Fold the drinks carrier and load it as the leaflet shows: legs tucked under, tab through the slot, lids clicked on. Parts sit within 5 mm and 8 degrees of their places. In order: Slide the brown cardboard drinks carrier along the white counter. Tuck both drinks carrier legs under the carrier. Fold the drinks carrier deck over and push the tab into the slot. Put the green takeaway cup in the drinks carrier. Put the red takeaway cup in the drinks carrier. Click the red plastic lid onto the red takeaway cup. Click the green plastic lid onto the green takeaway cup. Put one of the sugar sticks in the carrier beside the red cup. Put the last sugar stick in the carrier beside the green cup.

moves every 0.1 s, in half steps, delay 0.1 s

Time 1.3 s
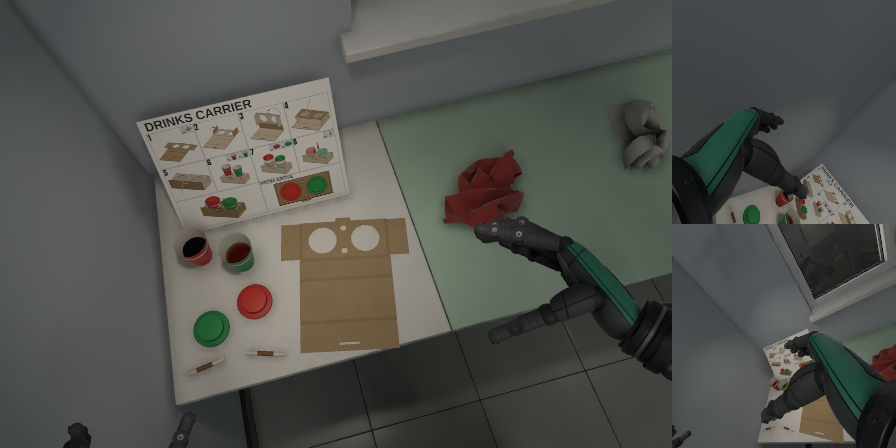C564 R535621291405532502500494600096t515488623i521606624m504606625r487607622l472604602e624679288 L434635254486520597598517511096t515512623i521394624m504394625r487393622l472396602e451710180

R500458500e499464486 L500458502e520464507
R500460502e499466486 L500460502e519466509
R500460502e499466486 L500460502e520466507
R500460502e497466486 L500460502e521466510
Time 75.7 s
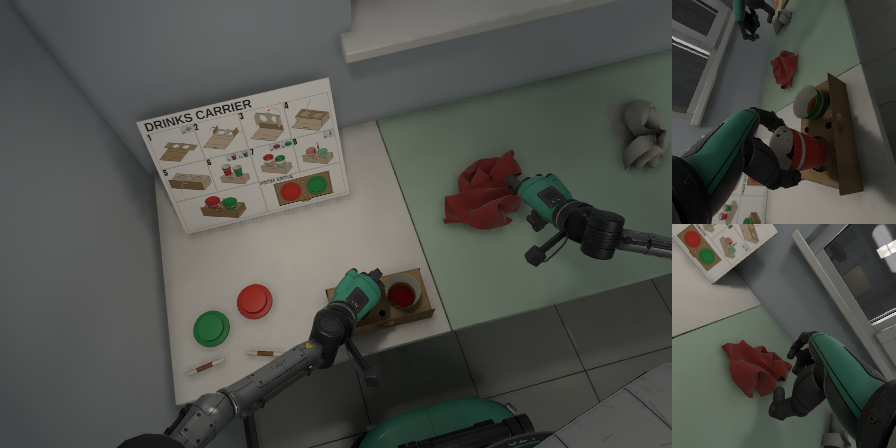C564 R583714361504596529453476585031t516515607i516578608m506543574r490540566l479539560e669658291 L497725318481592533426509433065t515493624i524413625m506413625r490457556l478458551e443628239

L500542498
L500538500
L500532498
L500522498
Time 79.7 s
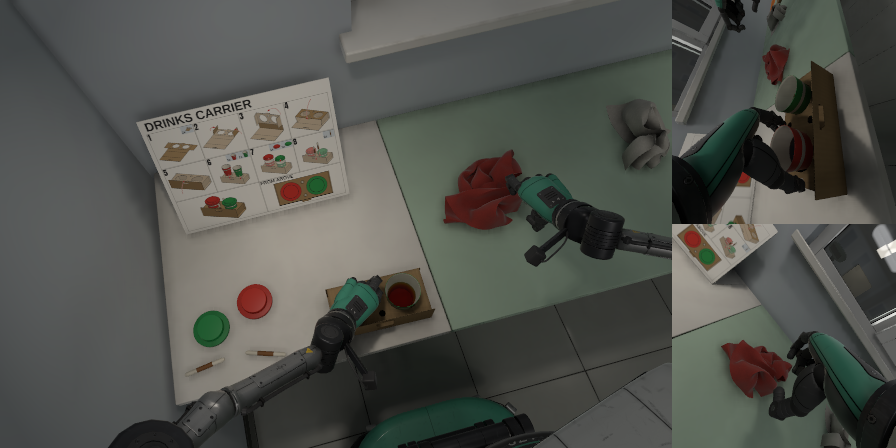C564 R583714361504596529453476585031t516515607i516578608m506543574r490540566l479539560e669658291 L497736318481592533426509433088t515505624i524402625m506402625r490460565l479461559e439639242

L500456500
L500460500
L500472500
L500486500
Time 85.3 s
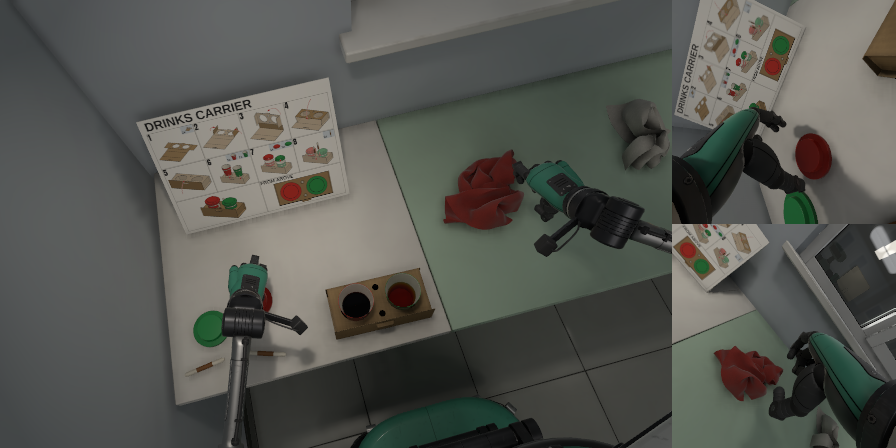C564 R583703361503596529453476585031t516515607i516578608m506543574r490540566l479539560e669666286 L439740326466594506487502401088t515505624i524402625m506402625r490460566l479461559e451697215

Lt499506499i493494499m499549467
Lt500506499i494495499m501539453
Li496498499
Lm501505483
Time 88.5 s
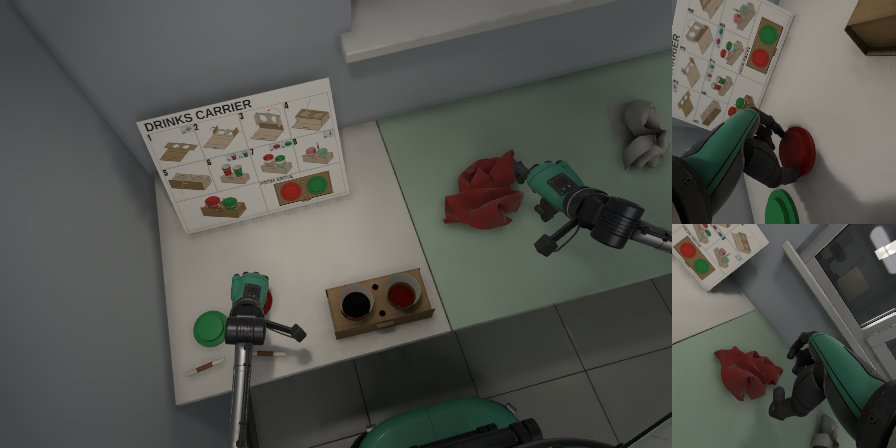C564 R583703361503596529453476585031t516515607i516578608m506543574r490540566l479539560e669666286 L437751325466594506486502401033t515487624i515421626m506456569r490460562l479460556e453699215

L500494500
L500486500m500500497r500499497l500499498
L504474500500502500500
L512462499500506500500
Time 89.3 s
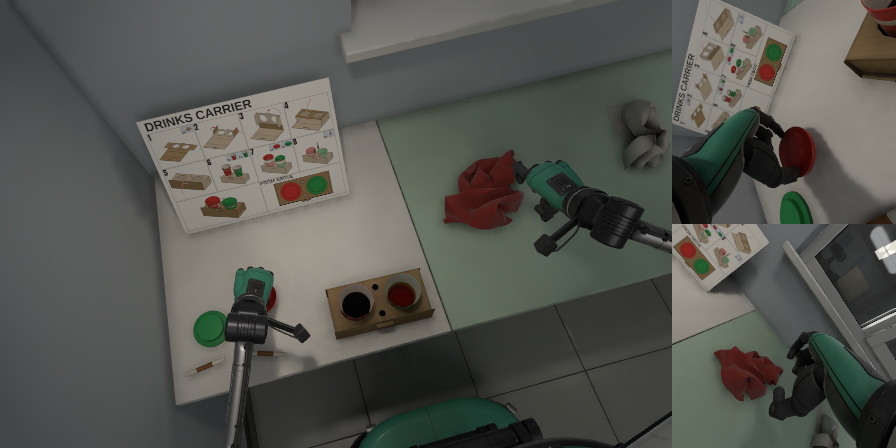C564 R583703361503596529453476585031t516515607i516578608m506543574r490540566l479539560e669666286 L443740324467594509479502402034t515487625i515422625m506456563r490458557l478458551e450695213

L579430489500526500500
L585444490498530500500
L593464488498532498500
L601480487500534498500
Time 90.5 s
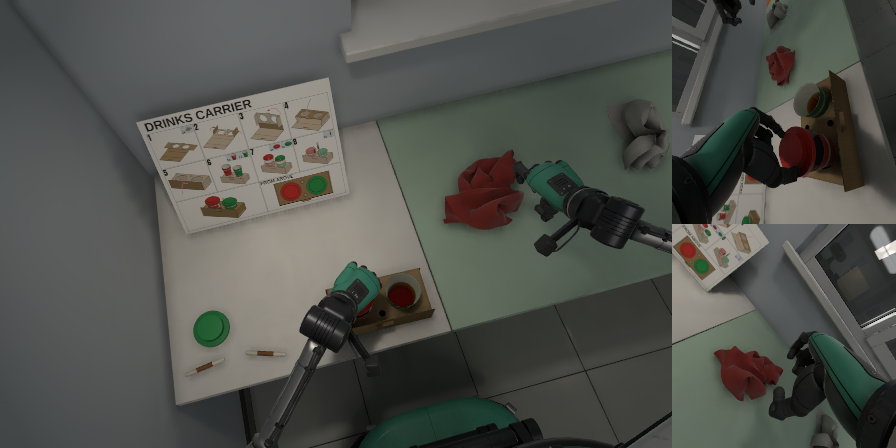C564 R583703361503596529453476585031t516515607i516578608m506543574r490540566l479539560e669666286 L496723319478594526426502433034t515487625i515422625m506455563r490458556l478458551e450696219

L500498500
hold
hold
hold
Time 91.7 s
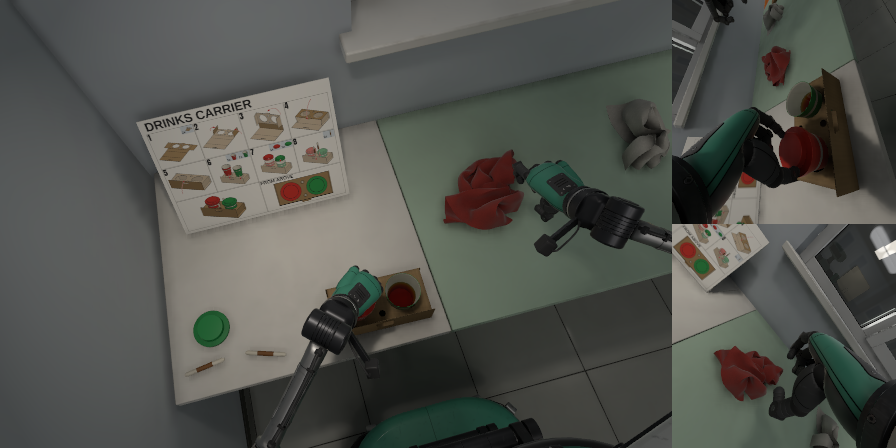C564 R583703361503596529453476585031t516515607i516578608m506543574r490540566l479539560e669666286 L496729319479594527426502433034t515487625i515422625m506455563r490458556l478458551e451697218

L500510500
L500510500
L500514500
L500516500
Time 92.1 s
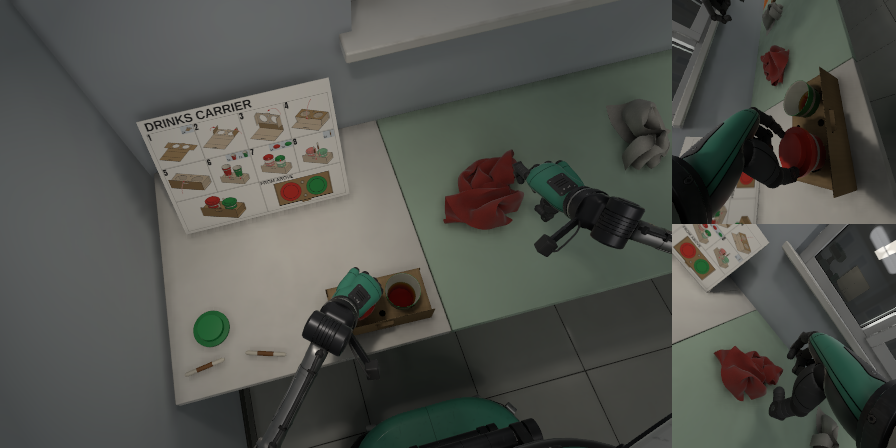C564 R583703361503596529453476585031t516515607i516578608m506543574r490540566l479539560e669666286 L496730319478594527426502433034t514487624i515422625m506455563r490458556l478458551e451697217

L500518500
L498520500498500500500t505484498i502514498r500499500e508510497
Le508508497
Lt504483498i502514498
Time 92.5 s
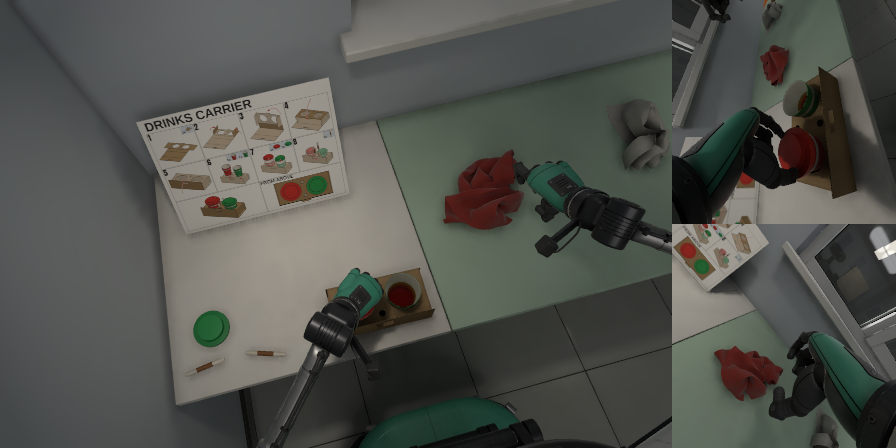C564 R583703360503596529453476585031t516515607i516578608m506543574r490540566l479539560e669666286 L497730319478594527426502433034t512488624i515423625m506455563r490458556l478458551e452698217

hold
L498520500
L498502502500500500500
hold
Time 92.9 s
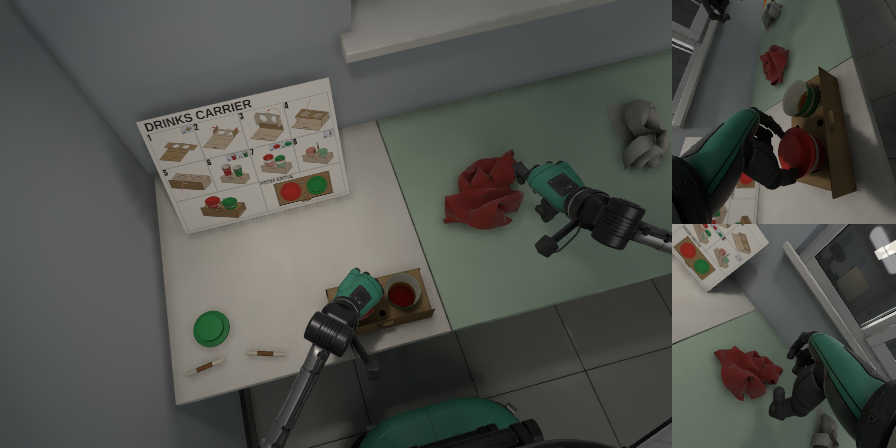C564 R583703360503596529453476585031t516515607i516578608m506543574r490540566l479539560e669666286 L497731319478594527426502433034t512488624i515423625m506455563r490457556l478458551e452698217

hold
L500502500
hold
L500500500t501484499
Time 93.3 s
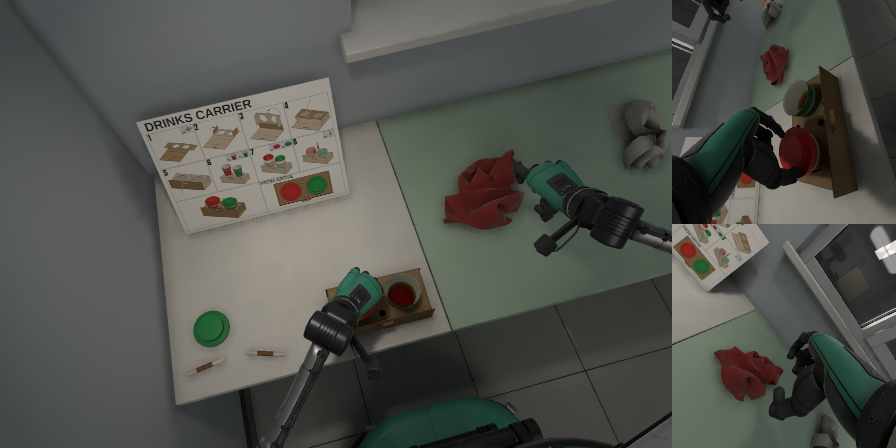C564 R583703361503596529453476585031t516515607i516578608m506543574r490540566l479539560e669666286 L496730319478594527426502433034t513488624i515423625m506455563r490457556l478458551e452698217

hold
hold
hold
L500500500
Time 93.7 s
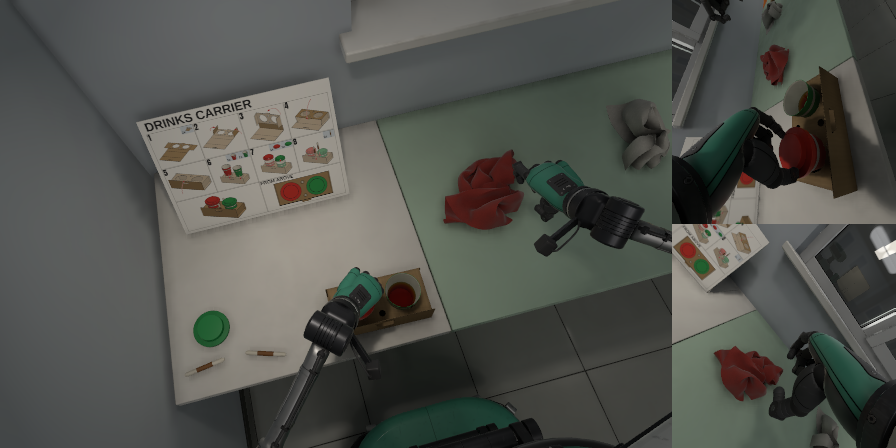C564 R583703361503596529453476585031t516515607i516578608m506543574r490540566l479539560e669666286 L496730319478594527426502433034t513488624i515423625m506455563r490457556l478458551e452698217

hold
hold
hold
Lt501486498i501512498
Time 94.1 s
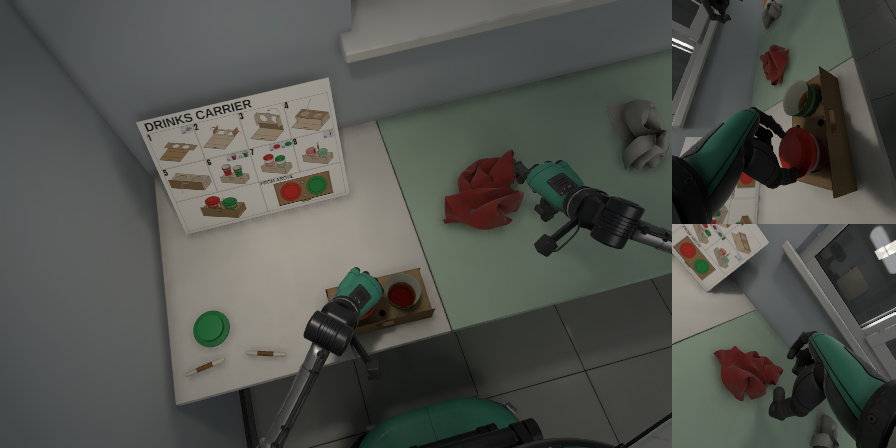C564 R583703361503596529453476585031t516515607i516578608m506543574r490540566l479539560e669666286 L496730319478594527426502433034t513488624i515423625m506455563r490457556l478458551e452698217

Lt500494500i500505500
Lt500501500i500499500
Lt500501500i500499500
Lt500502500i500498500
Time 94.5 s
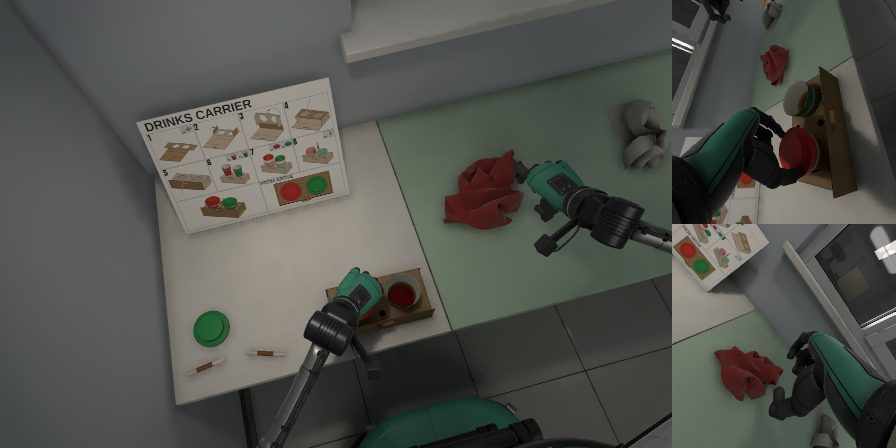C564 R583703361503596529453476585031t516515607i516578608m506543574r490540566l479539560e669666286 L496730319478594527426502433036t513489624i515422625m506455563r490457556l478458551e452698217

Lt500502500i500498500
Lt500504500i500495500m500500501
Lt501505500i500493500m500501505r500500503l500501501
Lt502502500m500502507r500502506l501502505
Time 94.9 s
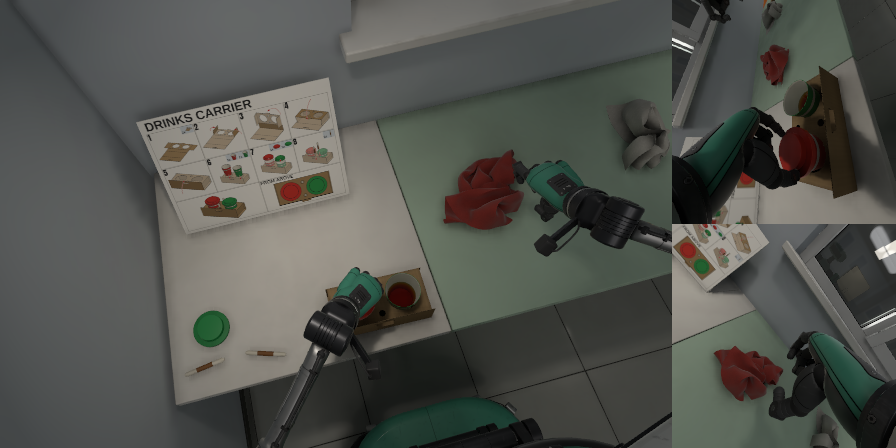C564 R583703361503596529453476585031t516515607i516578608m506543574r490540566l479539560e669666286 L496730319478594527426502433040t513492624i515418625m506455563r490457556l478458551e452698217

Lm500501507r500501504l500502504
Lm500500506r500502506l500500504
Ll500501504
Ll501501504
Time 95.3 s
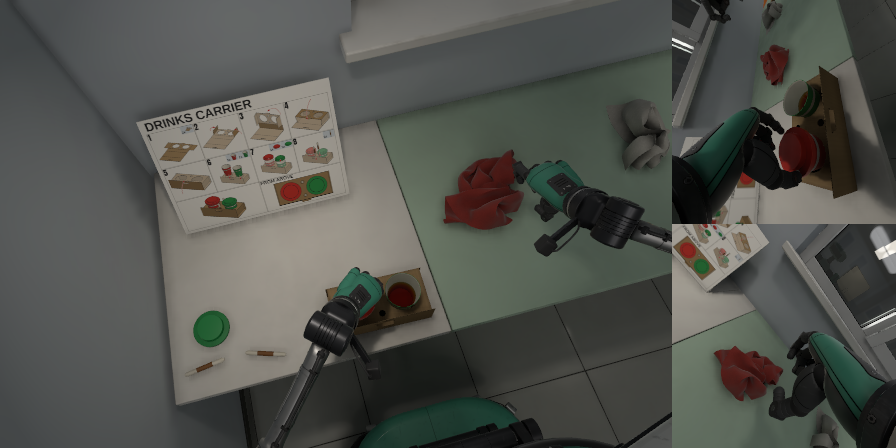C564 R583703361503596529453476585031t516515607i516578608m506543574r490540566l479539560e669666286 L496730319478594527426502433044t515494624i515413625m506457572r490459562l478460555e452698217

Lr500500502
L498500498498500500500m500500501
L494482498
L488458499500496500500
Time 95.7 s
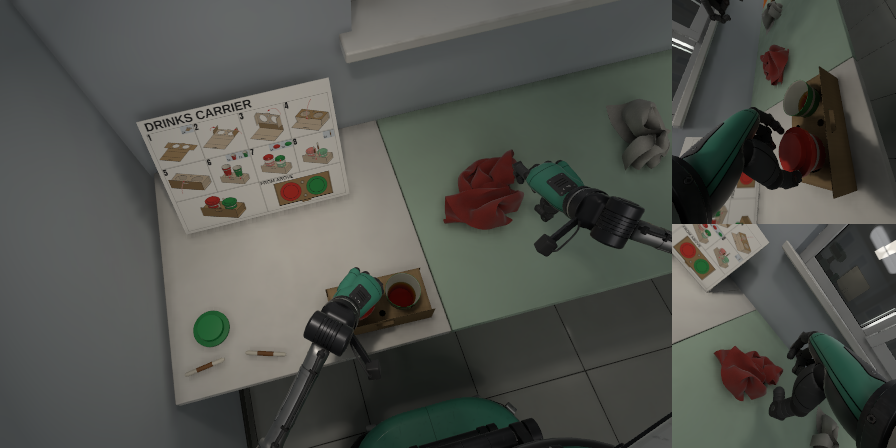C564 R583703361503596529453476585031t516515607i516578608m506543574r490540566l479539560e669666286 L496730319478594527426502433044t515494624i515413625m506457574r490460566l479461559e452698217

L464458497500488500500
L436476494500480500500
L404504491498472498500
L384524490500464500500
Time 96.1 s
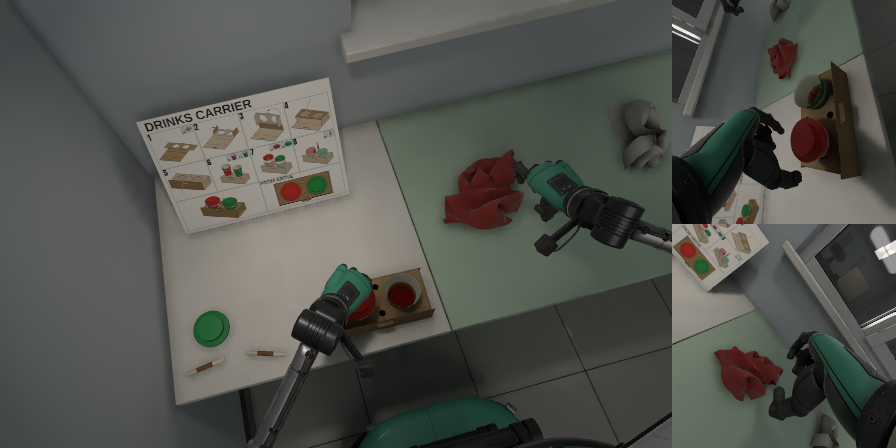C564 R583703361503596529453476585031t516515607i516578608m506543574r490540566l479539560e669666286 L489723318476594525431501427044t515494624i515413625m506457574r490460566l479461559e449694215

L376536489500462500500
L374538489500462500500e495484458
L374536489500460502500
L374536489500460502500
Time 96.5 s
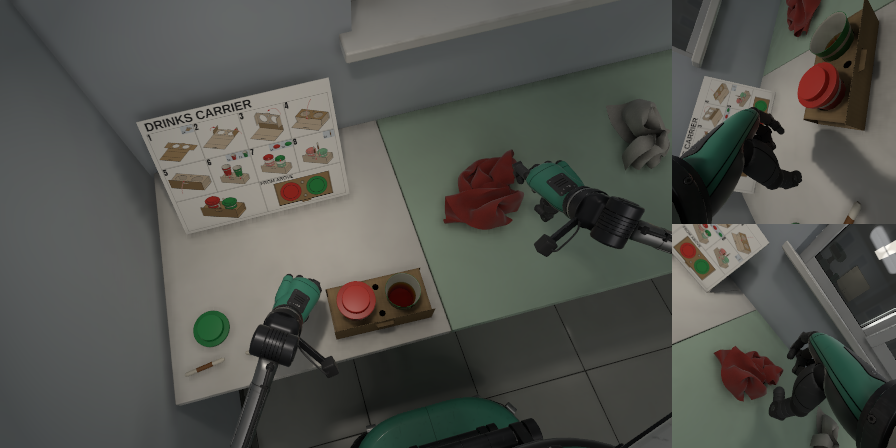C564 R583703361503596529453476585031t516515607i516578608m506543574r490540566l479539560e669666286 L463729316472594518453502412044t515494624i515413625m506457574r490460566l479461559e445688205

L374536489500460502500
L374538489500462502500
L378538490498462502500
L382534492500464502500
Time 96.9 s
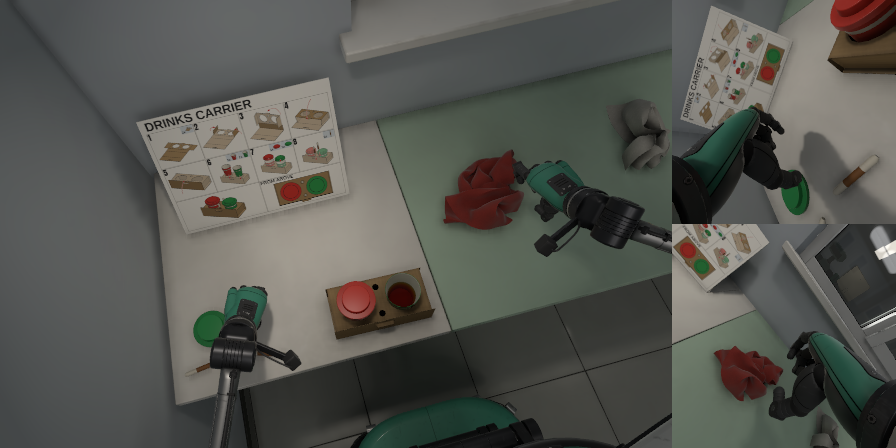C564 R583703361503596529453476585031t516515607i516578608m506543574r490540566l479539560e669666286 L437737313467594509480502402044t515494624i515413625m506457574r490460566l479461559e446688201

L404528493500470502500
L434520495500478502500
L466510498
L488504499500496500500
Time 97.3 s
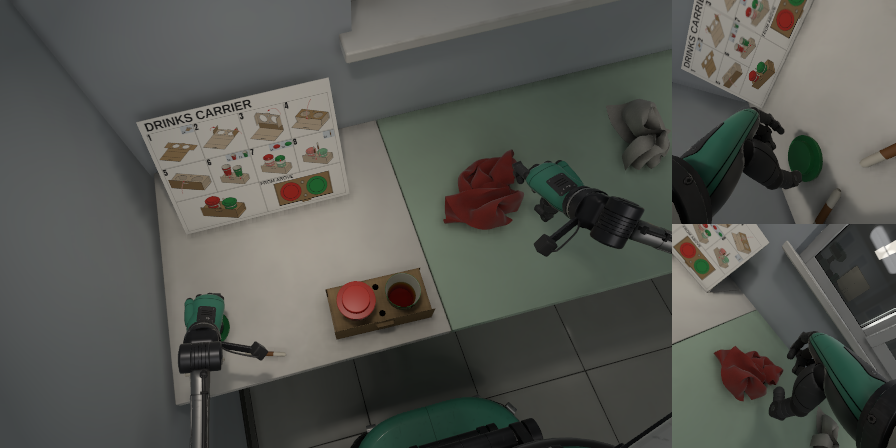C564 R583703361503596529453476585031t516515607i516578608m506543574r490540566l479539560e669666286 L416743311466594501502501400044t515494624i515413625m506457574r490460566l479461559e447690204

hold
hold
hold
hold
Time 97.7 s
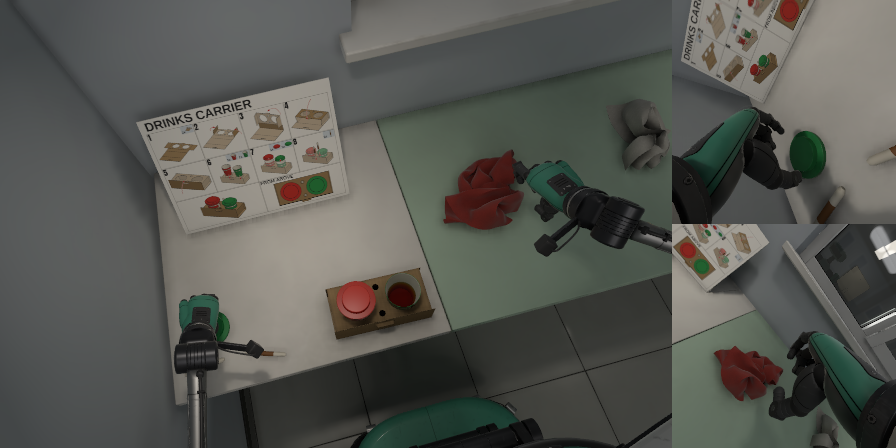C564 R583703361503596529453476585031t516515607i516578608m506543574r490540566l479539560e669666286 L414744311466594500503501400044t515494624i515413625m506457574r490460566l479461559e447690204

hold
hold
hold
L500508500t500501500i500499500
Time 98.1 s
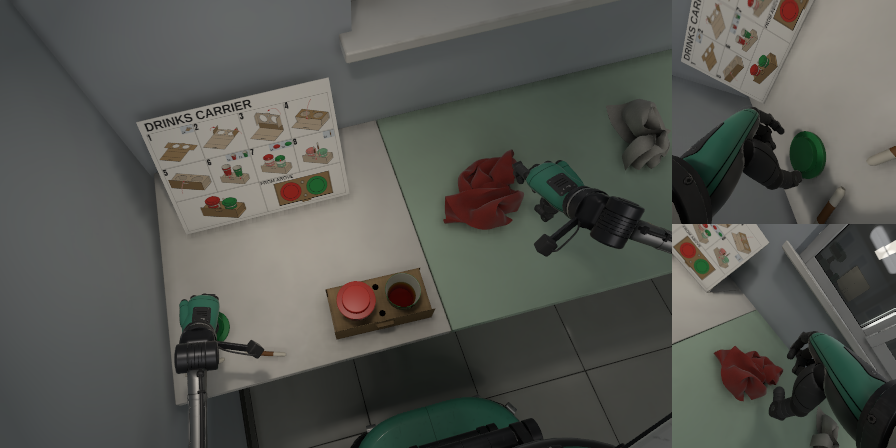C564 R583703361503596529453476585031t516515607i516578608m506543574r490540566l479539560e669666286 L415744311466594500503501400044t515494624i515413625m506457574r490460566l479461559e447690204

L496518498500500502500
L496528498
L496532496
L498524498502500500500
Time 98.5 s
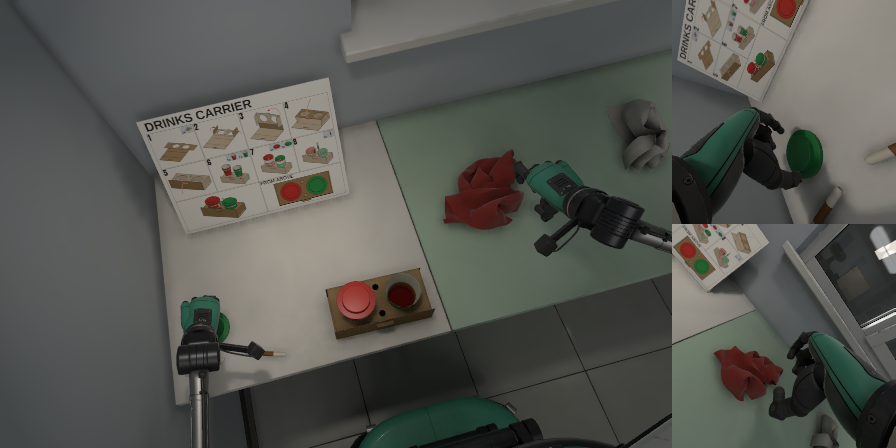C564 R583703361503596529453476585031t516515607i516578608m506543574r490540566l479539560e669666286 L414747310465594500503501400045t515494624i515412625m506457574r490460566l479461559e448692204

L500516498
L500506500
hold
hold
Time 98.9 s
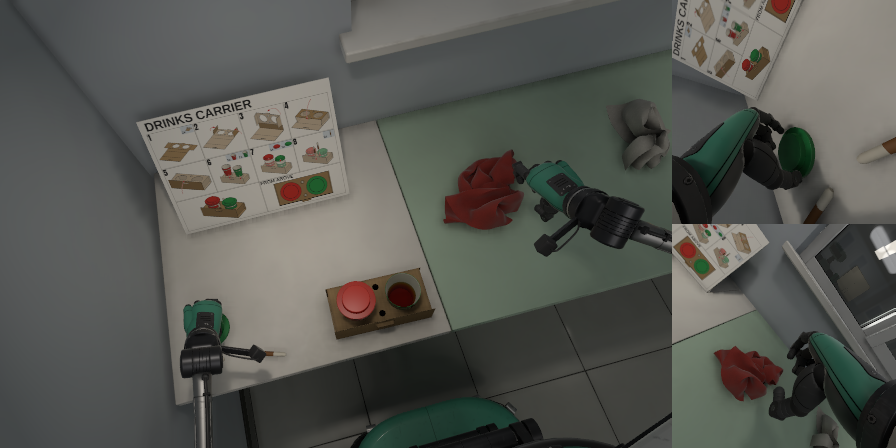C564 R583703361503596529453476585031t516515607i516578608m506543574r490540566l479539560e669666286 L414751310465594501503502400045t515494624i515412625m506457574r490460566l479461559e449693204

hold
Lt500495500i500505500
Lt500489500i500511500
Lt500489500i500512500
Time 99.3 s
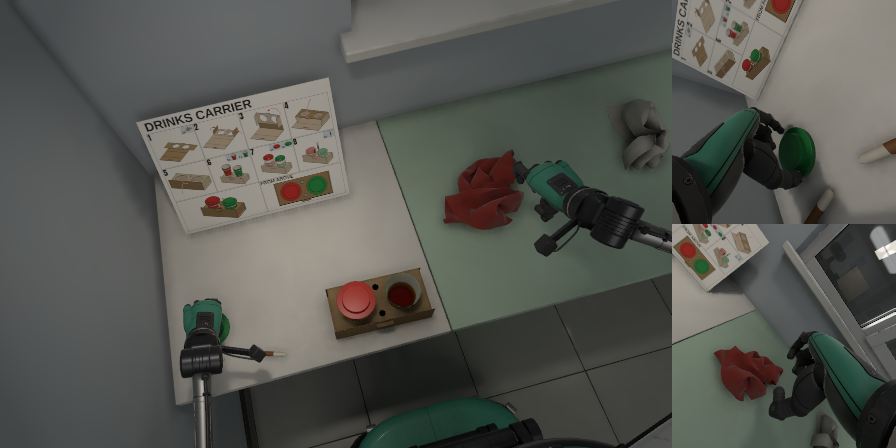C564 R583703361503596529453476585031t516515607i516578608m506543574r490540566l479539560e669666286 L414751310465594501503502400044t515494624i515413625m506457574r490460566l479461559e449693205

Lt501500500i500501500
Lt501496500i501505500m500500499r500500499
Lt501494499i501506499m500500497r500500497l500499498
Lt501490499i501509499l501500497
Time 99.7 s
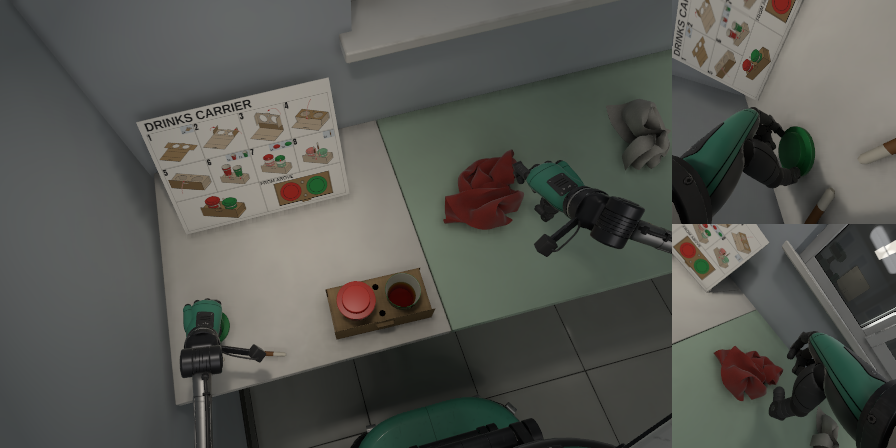C564 R583703361503596529453476585031t516515607i516578608m506543574r490540566l479539560e669666286 L414751310465594501503502400036t515489625i515419626m506457574r490460566l479461559e449693205

Lt501489499i501511499m500500497r500500497l501500497
Lt501487499i501512499m500500497r500500497l501499498
Lt501486499i501513499m500500497l500500498
Lt501485498i501515498m500500497r500500497l500500498
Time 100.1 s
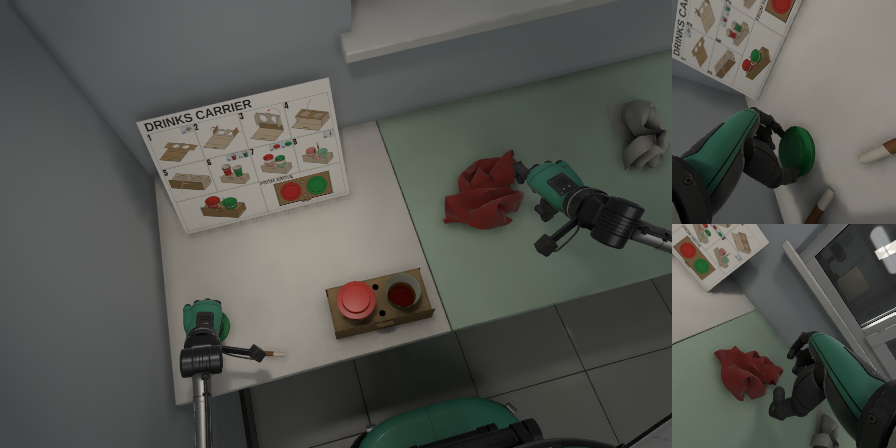C564 R583703361503596529453476585031t516515607i516578608m506543574r490540566l479539560e669666286 L414751310465594501503502400034t515487624i515421625m506457570r490460562l479461556e449693205

L500498500t501484498m500500497l500500498
L500492500m500500497r500499497l501499498
L502482500
L504468500m500500497r500499498l500499498
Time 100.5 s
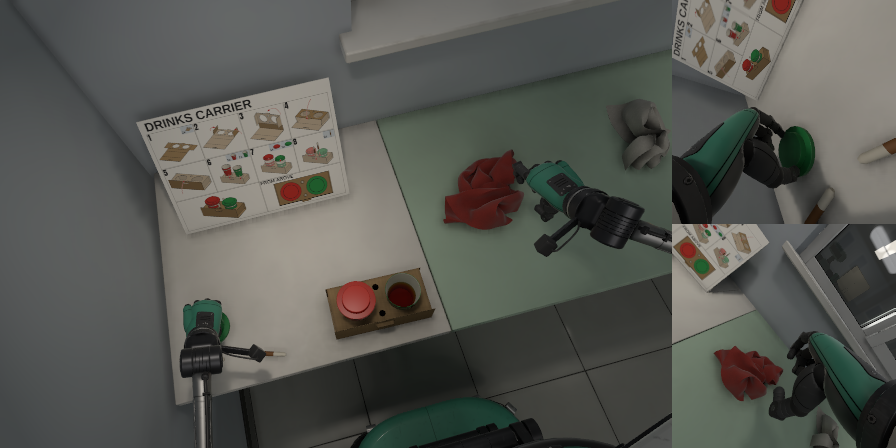C564 R583703361503596529453476585031t516515607i516578608m506543574r490540566l479539560e669666286 L414750310465594501503502400033t514487624i515421625m506457566r490459559l479460553e449693204

L514450501500502500500
L528432504500506500500
L542418505500508500500t502485498m500499499r500499499l500499499
L552406506500510500500
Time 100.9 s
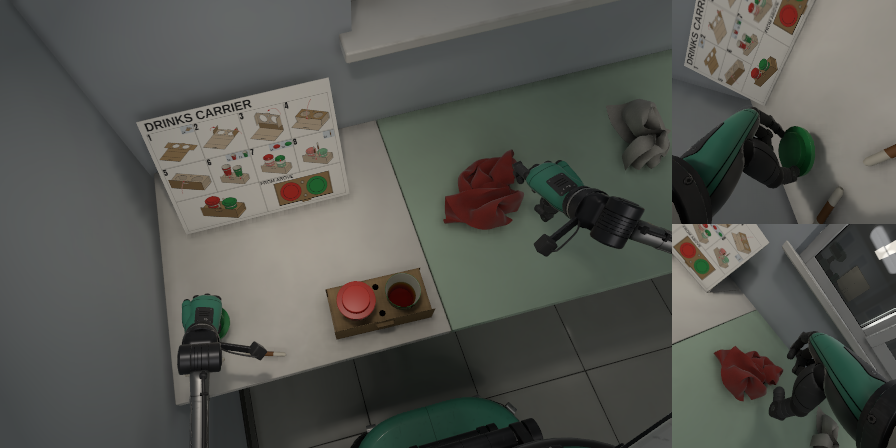C564 R583703361503596529453476585031t516515607i516578608m506543574r490540566l479539560e669666286 L417740311465594502501502400033t514487624i515421625m506457563r490459557l478459551e446689203

L562410506498512500500
L572422507498514498500
L584444510500516498500
L597470511500518500500
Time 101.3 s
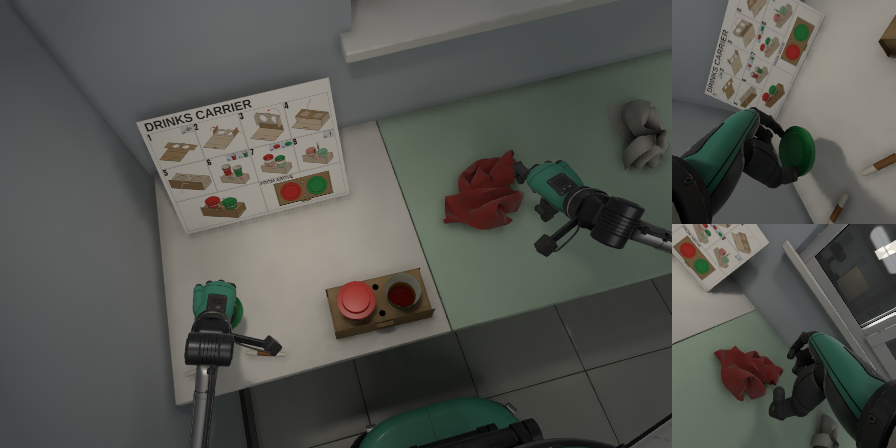C564 R583703361503596529453476585031t516515607i516578608m506543574r490540566l479539560e669666286 L430722312465594504493502400033t515487624i515421625m506456563r490458556l478458551e443684202

L609488514500520500500
L613494514500520498500
L615496514500522498500
L615498512500522498500
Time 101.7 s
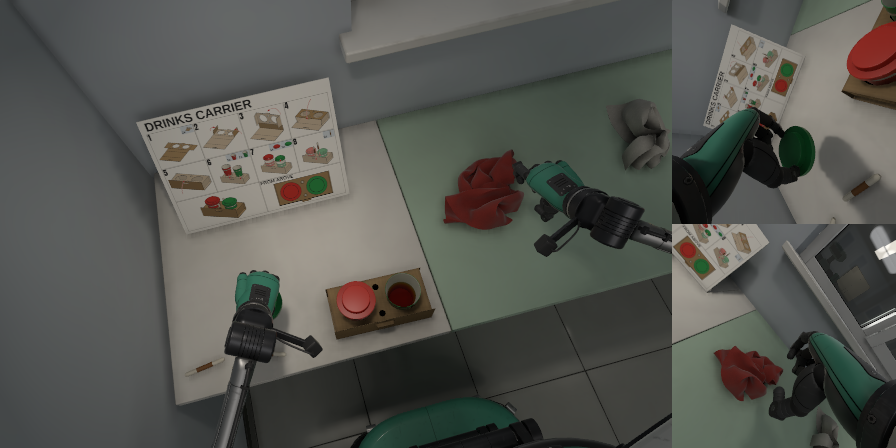C564 R583703361503596529453476585031t516515607i516578608m506543574r490540566l479539560e669666286 L452718315466594509479502402033t515487624i515421625m506456563r490458556l478458551e444686206

L615498512500522500500
L615498514500522500500
L615498514500522498500
L613498514500522498500
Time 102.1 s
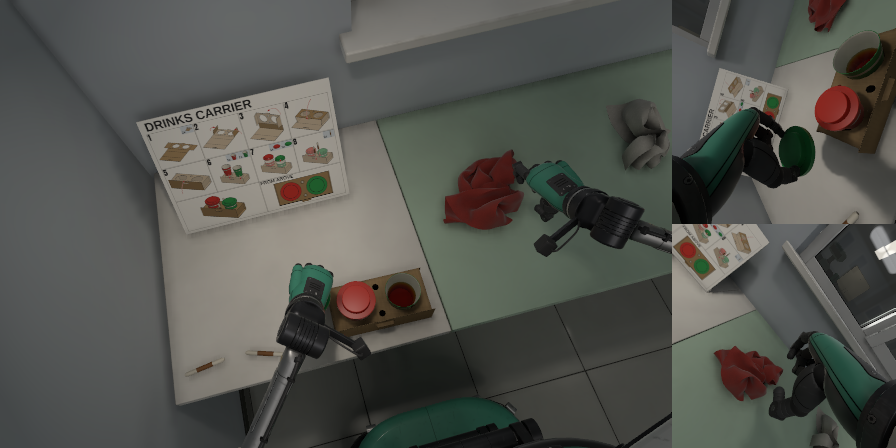C564 R583703361503596529453476585031t516515607i516578608m506543574r490540566l479539560e669666286 L476718318468594514464502407033t515487624i515421625m506456563r490458556l478458551e448693215

L613500512500522498500
L613504512500522500500
L611510512500520500500t500485498i502516498m500499500r499499499
L605518511500520498500
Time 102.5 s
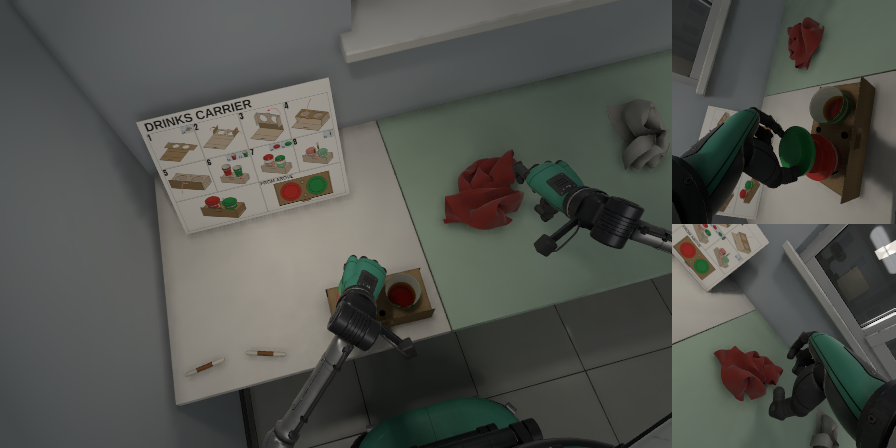C564 R583703361503596529453476585031t516515607i516578608m506543574r490540566l479539560e669666286 L500719321471594518450501414033t515487624i515421625m506456563r490458556l478458551e456700227

L590520510500518498500
L564516506502512498500
L538508503502506498500
L516504501
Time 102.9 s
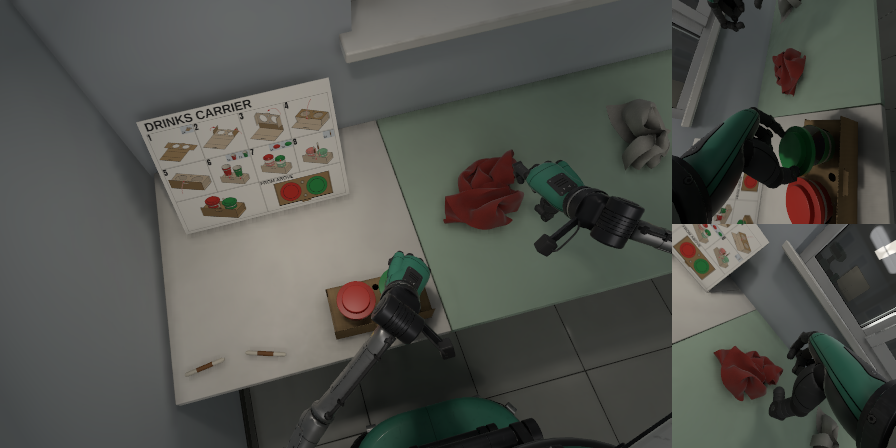C564 R583703361503596529453476585031t516515607i516578608m506543574r490540566l479539560e669666286 L519723324473594522440501420034t515486624i516421626m506455563r490457556l478458551e465705235

L504500500500502500500
L500500500
hold
hold
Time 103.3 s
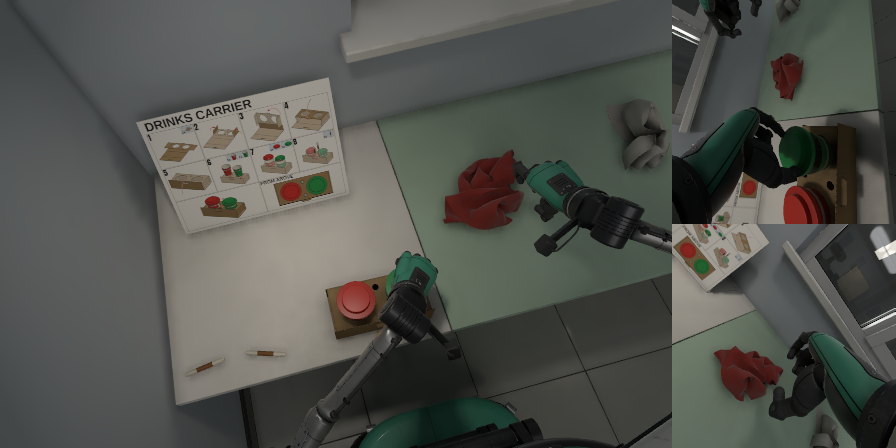C564 R583703361503596529453476585031t516515607i516578608m506543574r490540566l479539560e669666286 L522723324474594522438502421034t515486624i516421626m506455563r490457556l478458551e466706236

hold
L498506500
L498514500
L496520500
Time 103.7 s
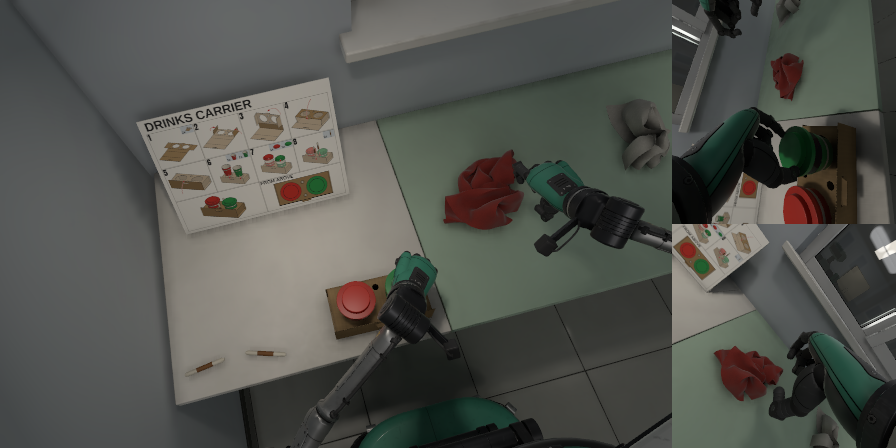C564 R583703361503596529453476585031t516515607i516578608m506543574r490540566l479539560e669666286 L521724324474594522438502421034t515486624i516421626m506455563r490457556l478458551e466706235

L498520498
L498520498
L500516500
L500512500
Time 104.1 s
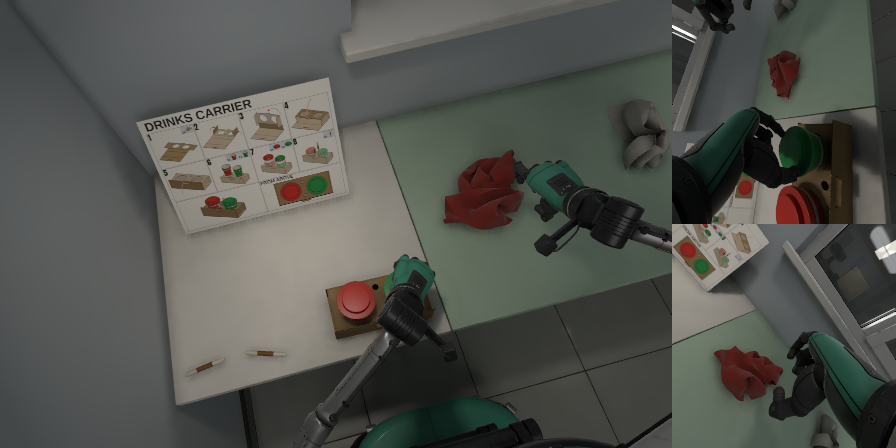C564 R583703361503596529453476585031t516515607i516578608m506543574r490540566l479539560e669666286 L521728324474594522438502421034t515486624i516421626m506455563r490457556l478458551e466706233

L500510500
L500510500
L500510500t502485498
L500512500
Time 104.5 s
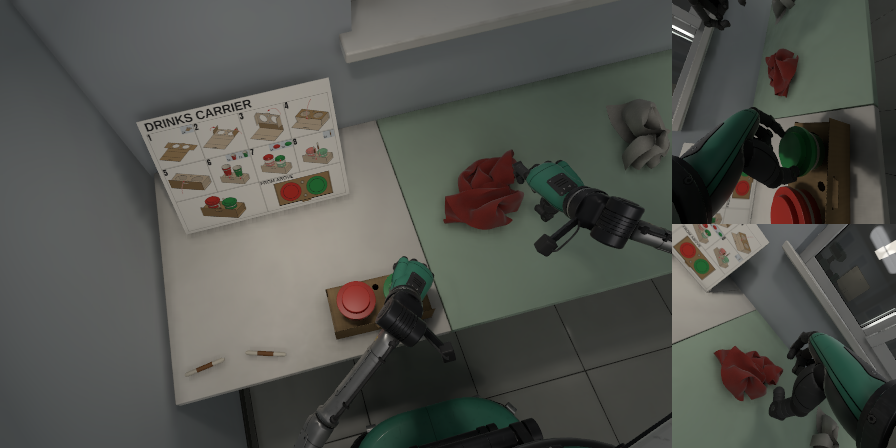C564 R583703361503596529453476585031t516515607i516578608m506543574r490540566l479539560e669666286 L521730324474594522438502421034t514487624i516421626m506455563r490457556l478458551e466707232

L500514500
L500518500
L498520500
Lt505484499i501514498
